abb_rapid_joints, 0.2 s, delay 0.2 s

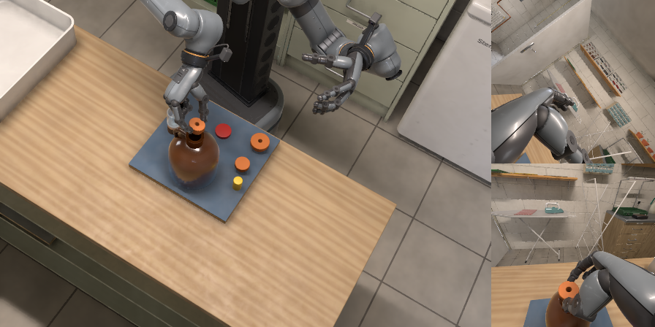R joints 101 -2 -59 55 -127 73 -77, 518 352 241, 5 53 -84, 98 -21 -7, 15, tips 16 24 123, 25 66 124, 6 45 63, -14 43 56. L joints -20 24 78 122 -80 64 -125, 313 513 384, 82 -57 8, -57 -82 1, 96, tips 17 13 122, 29 -106 124, 6 -107 125, -18 -107 121. Torso joints 579. Camera 1087 874 1476, -41 -26 -88, -68 73 10
T_ROB_R: MoveAbsJ [101.0,-2.2,-59.1,55.1,-127.5,73.5,-77.3], vmax, fine, tool0;
T_ROB_R: g_MoveTo 15.1;
T_ROB_R: Set_thumb [15.9,23.7,123.1];
T_ROB_R: Set_index [25.2,65.8,124.2];
T_ROB_R: Set_middle [5.6,44.9,63.2];
T_ROB_R: Set_ring [-13.6,43.0,56.0];
T_ROB_L: MoveAbsJ [-19.7,24.3,78.0,121.5,-79.8,63.9,-125.2], vmax, fine, tool0;
T_ROB_L: g_MoveTo 96.0;
T_ROB_L: Set_thumb [16.8,12.6,122.0];
T_ROB_L: Set_index [29.1,-105.9,123.5];
T_ROB_L: Set_middle [5.6,-106.9,124.6];
T_ROB_L: Set_ring [-18.0,-107.0,121.0];
Set_torso [578.5];

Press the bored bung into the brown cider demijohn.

T_ROB_R: MoveAbsJ [102.5,-2.6,-61.2,53.9,-126.0,73.1,-75.2], vmax, fine, tool0;
T_ROB_R: g_MoveTo 0.0;
T_ROB_R: Set_thumb [24.5,61.1,107.8];
T_ROB_R: Set_index [22.5,31.2,107.2];
T_ROB_R: Set_middle [5.6,45.0,63.1];
T_ROB_R: Set_ring [-13.5,43.0,55.9];
T_ROB_L: MoveAbsJ [-19.7,24.2,78.0,121.5,-79.8,63.9,-125.3], vmax, fine, tool0;
